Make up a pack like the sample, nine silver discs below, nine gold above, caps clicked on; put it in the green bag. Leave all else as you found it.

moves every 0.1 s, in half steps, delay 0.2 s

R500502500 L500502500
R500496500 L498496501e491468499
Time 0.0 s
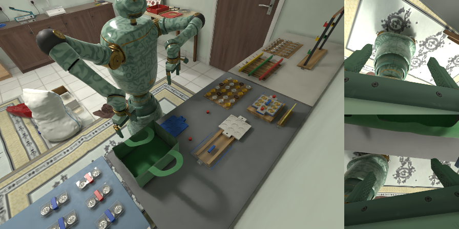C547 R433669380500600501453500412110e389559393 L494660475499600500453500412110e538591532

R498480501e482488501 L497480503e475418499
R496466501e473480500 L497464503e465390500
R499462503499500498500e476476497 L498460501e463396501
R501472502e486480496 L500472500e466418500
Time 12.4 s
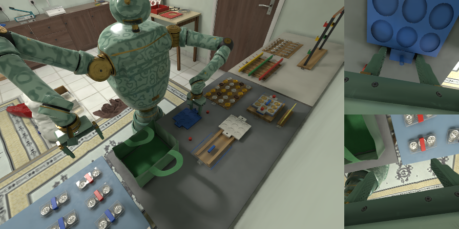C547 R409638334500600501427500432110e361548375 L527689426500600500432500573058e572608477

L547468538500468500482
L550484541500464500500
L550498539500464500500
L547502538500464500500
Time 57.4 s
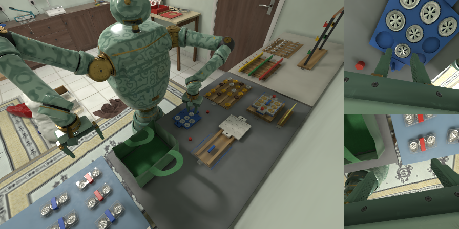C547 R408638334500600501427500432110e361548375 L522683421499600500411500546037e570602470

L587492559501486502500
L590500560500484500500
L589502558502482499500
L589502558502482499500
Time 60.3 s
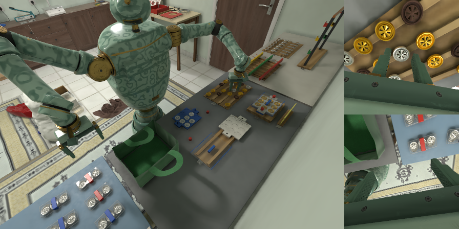C547 R409638334500600501427500432110e361548375 L600686470499600500400499504041e567601528

L500502500500500500489
hold
hold
hold
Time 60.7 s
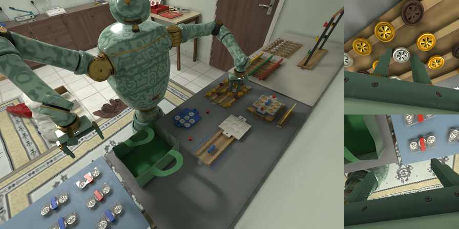C547 R409638334500600500427500432110e361548375 L600687470499600500400499504032e567601528

L499502503500500500497
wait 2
L500502500
hold
L497498499
L489478493
L478458482
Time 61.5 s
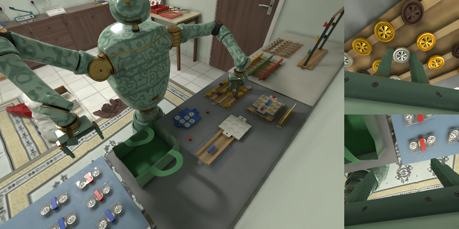C547 R409638334500600501427500432110e361548375 L600687471499600500400499504032e567601528

L450464459
L422482438
L411494427
L408500426500500500500e519492454
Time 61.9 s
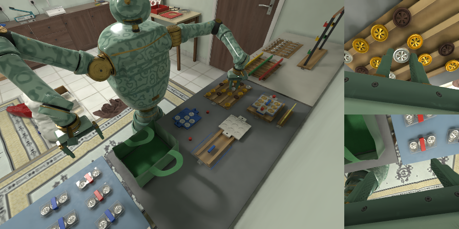C547 R408638334500600500427500432110e361548375 L593680465499600500400499504032e568599527

L409502428e522490441
L409502428
L408502426
L409502428
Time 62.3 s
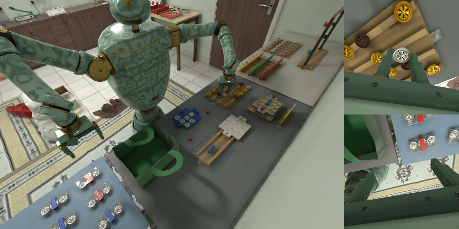C547 R409638334500600500427500432110e361548375 L573679449500600500400500504032e572598515

L409502428
L411502427
L410502425e500490393
L411502427e491492390
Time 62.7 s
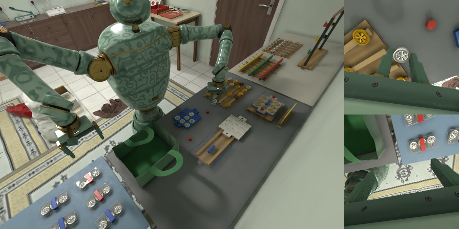C547 R409638334500600500427500432110e361548375 L554679434499600500400499504032e575598495

L411500429500502500500
L414502432
L433508447
L458512465498500501500
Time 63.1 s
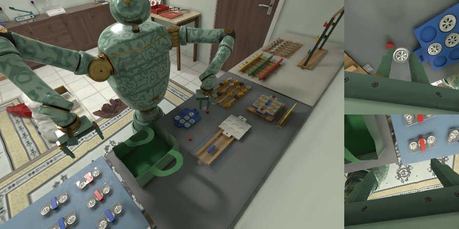C547 R409638334500600500427500432110e361548375 L535679418500600501400499504032e571597472

L480510483
L492504496
hold
hold
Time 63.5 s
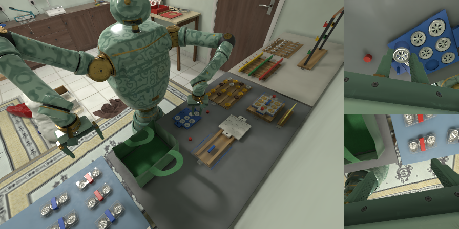C547 R409638334500600501427500432110e361548375 L527681412499600500400499504032e569599465

L502522499
L502538499
L503540501
L501528502
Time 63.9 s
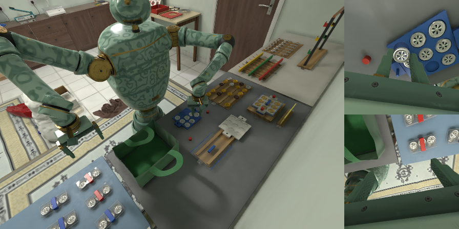C547 R408638334500600501427500432110e361548375 L527685412499600500400499504032e569601465

L498516501
L500508500
L500504500500498500500
hold
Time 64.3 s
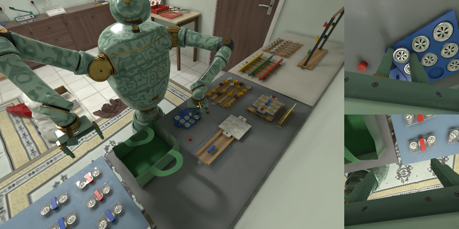C547 R409638334500600501427500432110e361548375 L527688412499600500400499505032e568604464

hold
hold
L500502500500500500505
hold
hold
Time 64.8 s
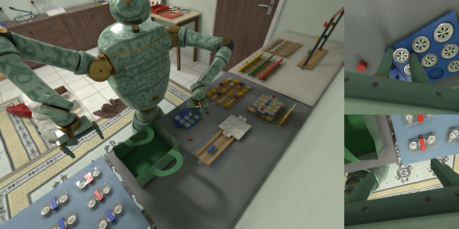C547 R409638334500600501427500432110e361548375 L527689412499600500400499504034e568604464

hold
L501488504
L506464506
L522454523
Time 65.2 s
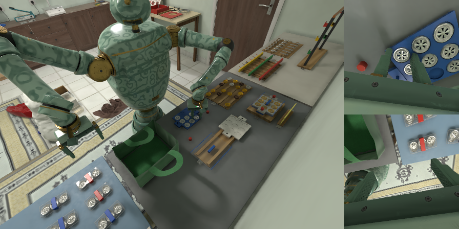C547 R409638334500600501427500432110e361548375 L527688412499600500400499504037e568603465

L544462549
L564478570500500500503
L572492578
L575500579
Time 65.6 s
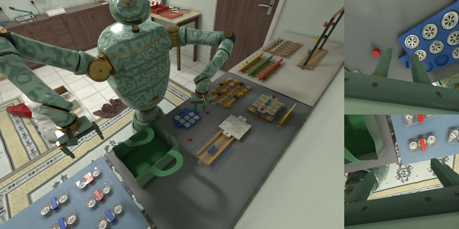C547 R409638334500600501427500432110e361548375 L536680420499600500400499504040e573598478

L573502580
L572502578
L572502578
L574504578
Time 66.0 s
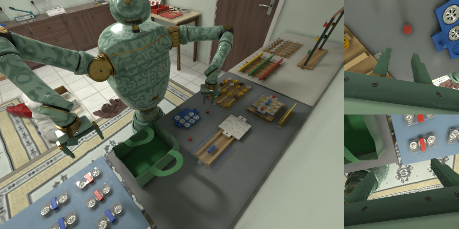C547 R409638334500600501427500432110e361548375 L551679437499600500400499504040e574598501

L574504578
L575502579
L575502579
L574502578
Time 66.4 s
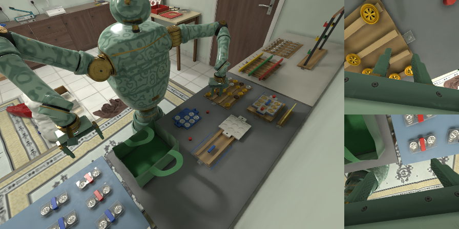C547 R409638334500600501427500432110e361548375 L567679454499600500400499504040e570599522

L574502578
L572502578
L574504578
L574504576500500500500
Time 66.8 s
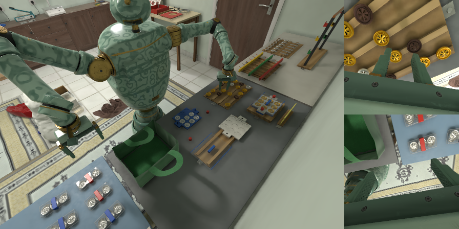C547 R409638334500600501427500432110e361548375 L581679468499600500400499504040e565600533

L571504574
L559506563
L543510545
L524512524
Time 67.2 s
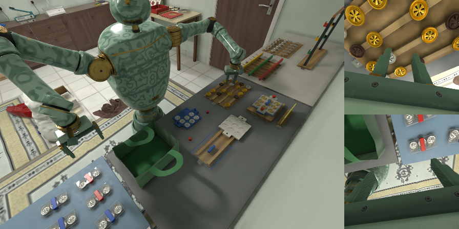C547 R409638334500600501427500432110e361548375 L597680484499600499400499504040e560600541

L509508510
hold
hold
L501516502
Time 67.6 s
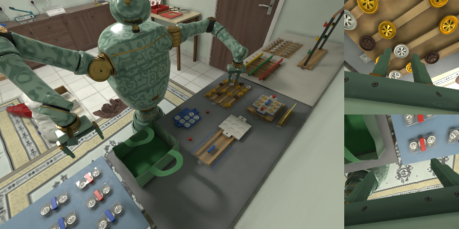C547 R409638334500600501427500432110e361548375 L601681488499600500400499504040e559600542

L501528504
L499530504
L501522502
L500514500
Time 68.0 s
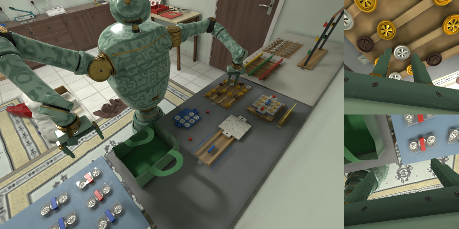C547 R409638334500600501427500432110e361548375 L601685489499600500400499504040e559601541

hold
hold
L500502500500500500490
hold
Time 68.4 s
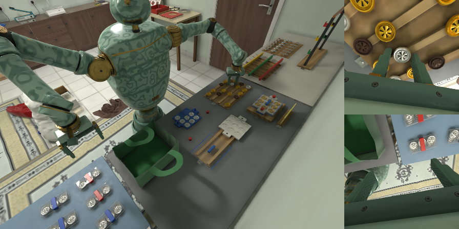C547 R409638334500600501427500432110e361548375 L601687489499600500400499504040e560601541

hold
hold
hold
L498502501500500500497
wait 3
L492480496
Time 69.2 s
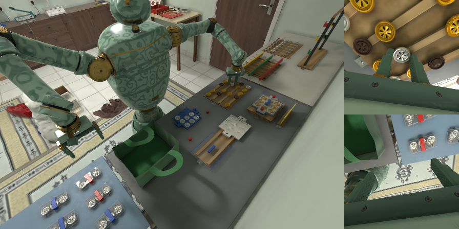C547 R409638334500600501427500432110e361548375 L601687489499600500400499504032e560601540

L481460487
L455460468
L428478449
L414492439
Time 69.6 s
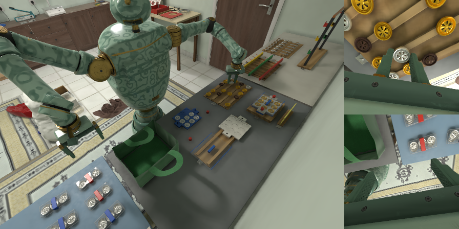C547 R409638334500600500427500432110e361548375 L597681486499600500400499504032e558600543

L412498437
L412502437
L412502437e527494465
L412502437e530492453
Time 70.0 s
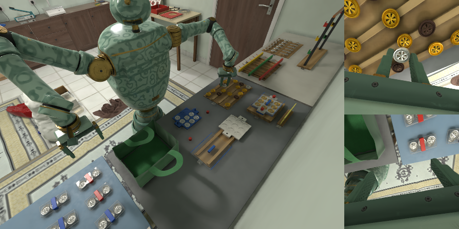C547 R409638334500600500427500432110e361548375 L578679473500600500400500504032e561601540

L412500437e533490444
L410504440
L412502437
L412502437
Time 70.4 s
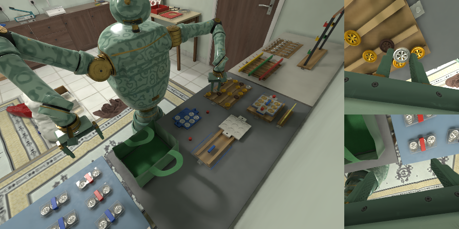C547 R409638334500600500427500432110e361548375 L560679460500600500400500504032e568599528

L412502437
L412502439
L414502439
L413500437
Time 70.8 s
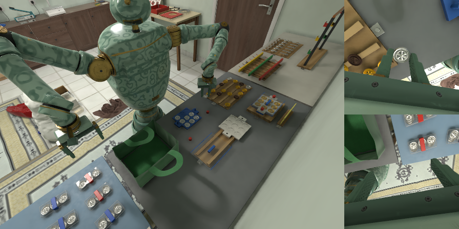C547 R409638334500600500427500432110e361548375 L541679447499600501400499504032e574599507

L412502437
L414502439
L422504443
L440508456
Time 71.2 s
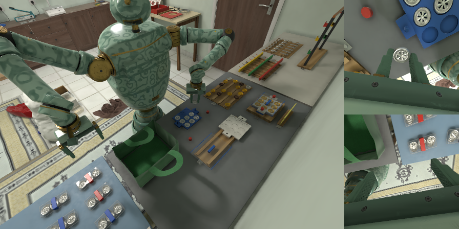C547 R409638334500600500427500432110e361548375 L522679434499600500400499504032e573600480

L460512471
L481508487
L492504496
hold
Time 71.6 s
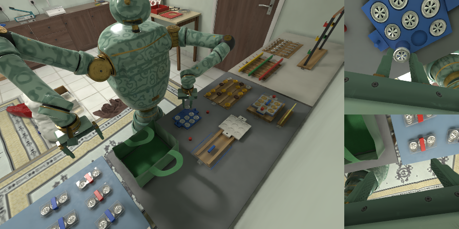C547 R409638334500600501427500432110e361548375 L513681427499600500400499504032e569602467

hold
L503522501
L501540502
L501540502
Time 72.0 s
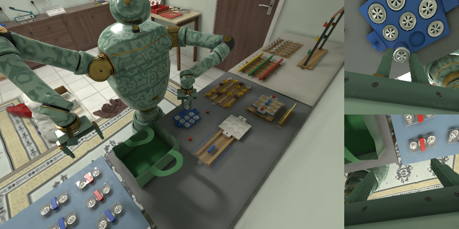C547 R408638334500600501427500432110e361548375 L513682427499600500400499504032e569603467

L500528500
L500516500
L500510500499500498500
hold
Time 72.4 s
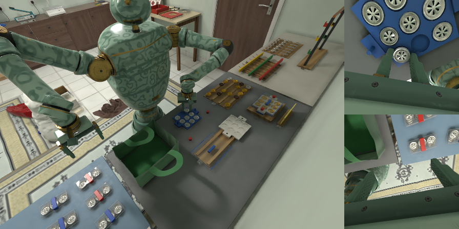C547 R409638334500600501427500432110e361548375 L513688427499600500400499504032e569607467

hold
hold
L501500502
L501498502
L501500502
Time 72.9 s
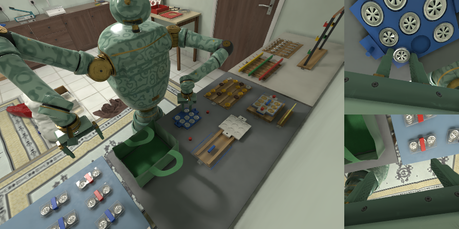C547 R409638334500600501427500432110e361548375 L513689427499600500400499504032e569608466

L500504500
hold
hold
hold
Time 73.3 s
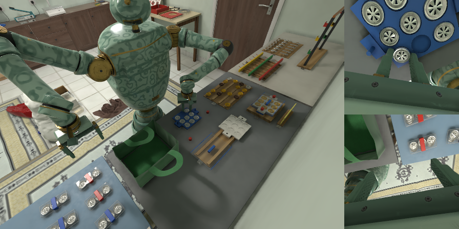C547 R409638334500600501427500432110e361548375 L513689427499600500400499504032e569608467

L498502501500500500505
hold
hold
hold
L503486501
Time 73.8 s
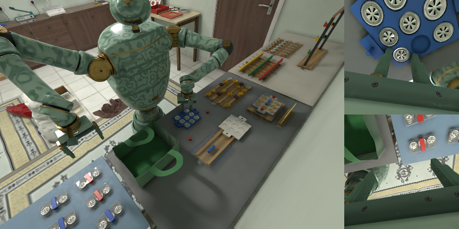C547 R409638334500600501427500432110e361548375 L513689427499600500400499504037e569608466

L503456503
L525444513
L559454530
L590472541500500500503
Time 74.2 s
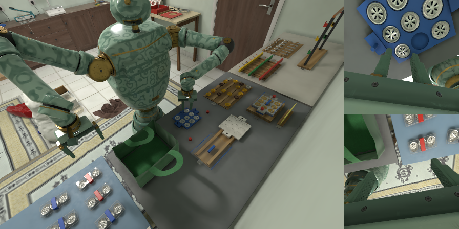C547 R408638334500600501427500432110e361548375 L515681428499600500400500504037e570602469

L603490548
L603500550
L605502549
L607502549
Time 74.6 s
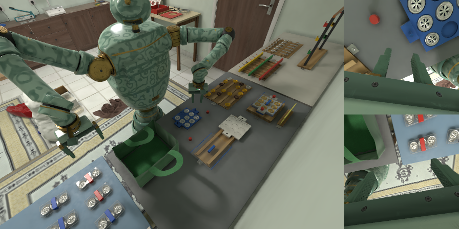C547 R409638334500600501427500432110e361548375 L535677437499600499400499504040e575598494

L605504549
L605504549502500499500
L607502549
L607502549
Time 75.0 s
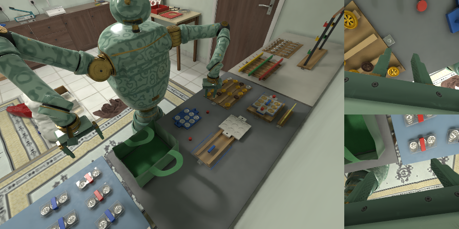C547 R409638334500600501427500432110e361548375 L558677447499600500400499504040e572599515

L605502547
L605504549
L607504549
L607502547e494492514
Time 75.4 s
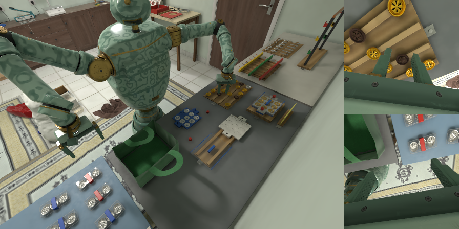C547 R409638334500600501427500432110e361548375 L578677456499600500400499504040e569599524

L607502547
L607500547
L607502549
L607504547
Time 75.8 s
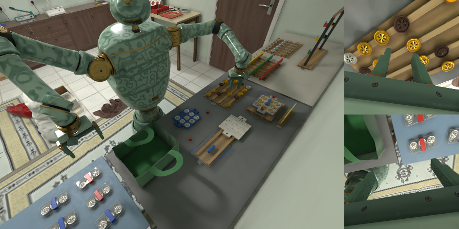C547 R409638334500600501427500432110e361548375 L603677467499600500400499504040e568599527

L604506545500500500500
L587512538
L560522525
L531522513501500497500
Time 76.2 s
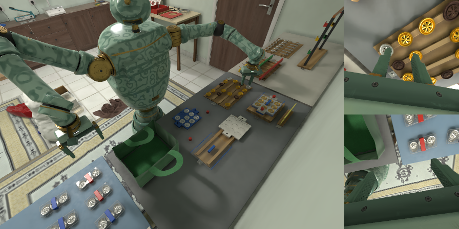C547 R409638334500600501427500432110e361548375 L624678477498600499400498504040e571601520

L512514505
hold
hold
L499502498
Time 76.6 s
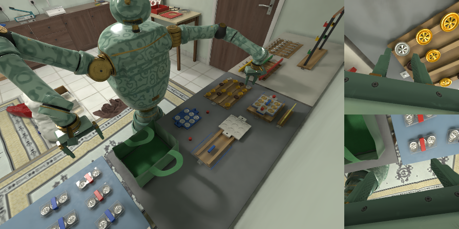C547 R409638334500600501427500432110e361548375 L628681479499600500400499504040e571602517

hold
hold
L499502498
hold
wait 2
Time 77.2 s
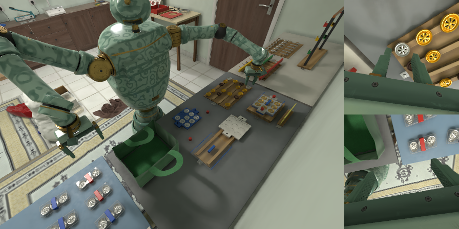C547 R409638334500600501427500432110e361548375 L628681478499600500400499504040e571602517

L497514499
L497526499
L499528498
L500522500
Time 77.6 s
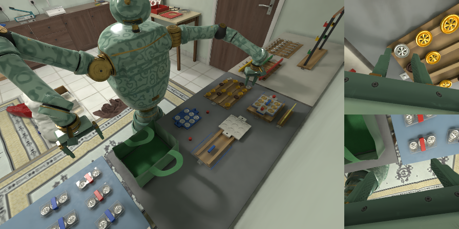C547 R409638334500600501427500432110e361548375 L628684478499600500400499504040e572603516

L500514500
hold
hold
L498502501500500500490
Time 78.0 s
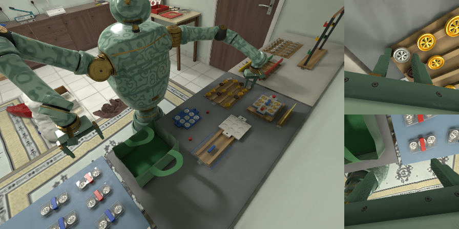C547 R409638334500600501427500432110e361548375 L628687478499600500400499504040e572605515

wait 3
L500502500500500500497
hold
hold
L491480497
L474460489
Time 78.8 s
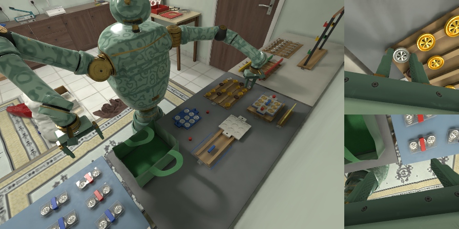C547 R409638334500600501427500432110e361548375 L628687478499600500400499504033e572605515

L444462473e489470539
L414480459
L402494453
L400500453
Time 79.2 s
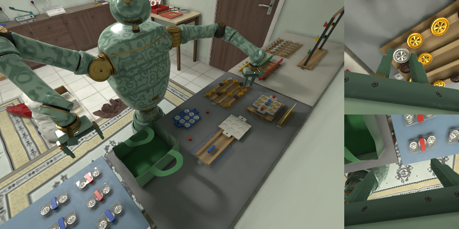C547 R409638334500600500427500432110e361548375 L620680474500600500400500504033e570600522

L397502452
L397502452
L397502450
L397502450e506494486
